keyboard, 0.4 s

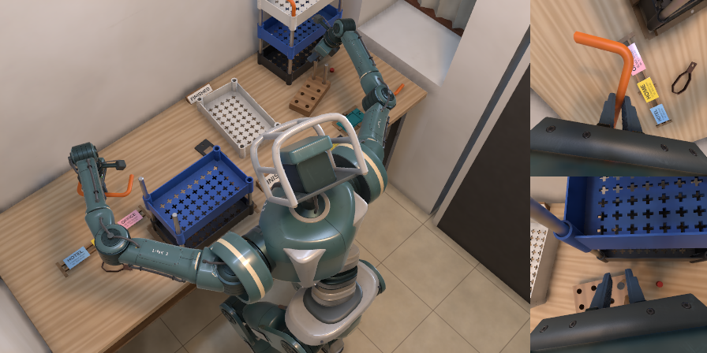R 190 1452 1478, -41 87 26, 53 0 85, 24. L -488 1465 889, 1 100 0, -1 0 -100, 13. Base. Camera 2317, 1 84 55, 100 -1 0

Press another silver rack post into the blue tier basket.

R> d1 f44 s1 L> x13
